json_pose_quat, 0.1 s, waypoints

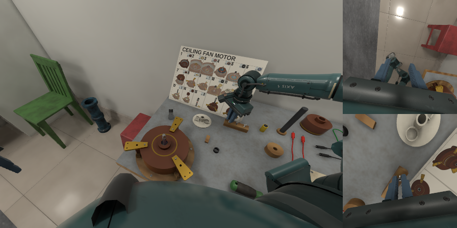R 411 -426 47, 1 0 -100, 100 2 1, 10. L 331 328 182, 0 0 -100, 70 -71 1, 46. Base. Head -18 46. Camera 106 -25 507, 66 -22 -72, -32 -95 0
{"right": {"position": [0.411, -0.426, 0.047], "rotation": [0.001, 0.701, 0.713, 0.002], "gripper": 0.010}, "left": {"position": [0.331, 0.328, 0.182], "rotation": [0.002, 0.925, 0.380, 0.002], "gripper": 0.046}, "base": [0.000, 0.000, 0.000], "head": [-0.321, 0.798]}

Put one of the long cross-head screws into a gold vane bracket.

{"right": {"position": [0.411, -0.426, 0.059], "rotation": [-0.001, 0.706, 0.708, 0.000], "gripper": 0.000}, "left": {"position": [0.331, 0.327, 0.182], "rotation": [0.002, 0.927, 0.374, 0.001]}, "head": [-0.315, 0.788]}
